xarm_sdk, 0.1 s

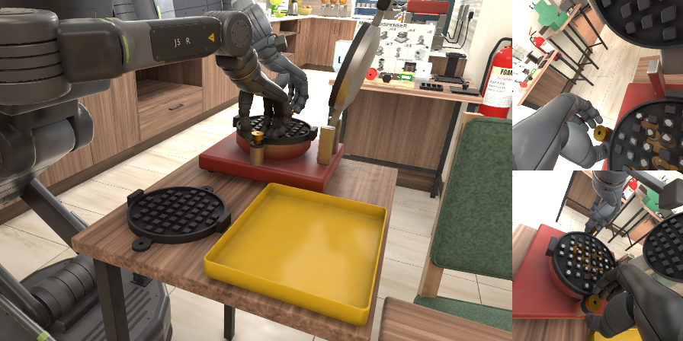R 519 72 865, -1 0 -100, 41 91 0, 31, tips 15 23 124, 20 70 125, 3 69 125, -12 70 122, -28 73 109. L 520 280 865, -1 1 -100, -67 -74 0, 32, tips 15 -24 124, 21 -70 125, 4 -70 125, -12 -70 122, -28 -72 109. Base. Camera 784 -612 1116, -33 85 -42, 92 38 5
right.set_servo_cartesian([519.2, 71.9, 865.4, -179.7, -0.6, 155.7])
right.set_gripper_position(279)
right.move_thumb(15.1, 23.2, 124.5)
right.move_index(20.5, 70.1, 125.5)
right.move_middle(3.5, 69.2, 125.1)
right.move_ring(-12.4, 70.4, 121.7)
right.move_little(-28.0, 72.6, 109.2)
left.set_servo_cartesian([519.5, 280.1, 865.2, 180.0, 0.5, -42.0])
left.set_gripper_position(279)
left.move_thumb(14.6, -23.6, 123.8)
left.move_index(20.9, -70.3, 125.2)
left.move_middle(4.1, -69.9, 124.9)
left.move_ring(-12.4, -70.2, 121.6)
left.move_little(-27.9, -72.2, 109.3)
base.move(0.0, 0.0, 0.0)

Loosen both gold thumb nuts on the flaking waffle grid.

right.set_servo_cartesian([518.6, 73.6, 865.3, -179.9, -0.4, 134.0])
right.set_gripper_position(278)
right.move_thumb(15.4, 23.1, 124.5)
right.move_index(20.4, 70.7, 125.5)
right.move_middle(3.5, 68.9, 125.1)
right.move_ring(-12.4, 70.7, 121.7)
right.move_little(-28.0, 72.8, 109.2)
left.set_servo_cartesian([519.5, 280.7, 865.7, 179.8, 0.2, -63.2])
left.set_gripper_position(275)
left.move_thumb(14.6, -23.4, 123.8)
left.move_index(20.9, -70.6, 125.0)
left.move_middle(4.1, -69.2, 124.9)
left.move_ring(-12.3, -70.2, 121.6)
left.move_little(-27.9, -72.4, 109.3)
base.move(0.0, -0.1, 0.0)
